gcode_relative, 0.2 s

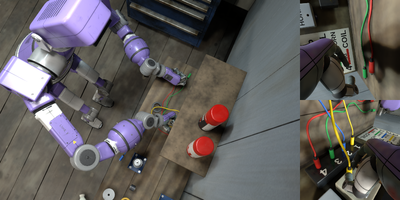R 613 -33 130, 85 -17 -49, -5 91 -40, 1, tips 19 34 107, 19 56 108, 7 45 62, -11 43 56. L 518 271 54, 42 75 -51, -87 49 0, 13, tips 17 -27 107, 17 -67 108, 6 -43 74, -10 -40 66. Base. Camera 538 -286 1320, -9 26 -96, 90 43 3

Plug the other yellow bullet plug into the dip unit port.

T1 G91 G1 X0.2 Y-0.8 Z-0.4 A-0.3 B0.1 C0.3 S0.0
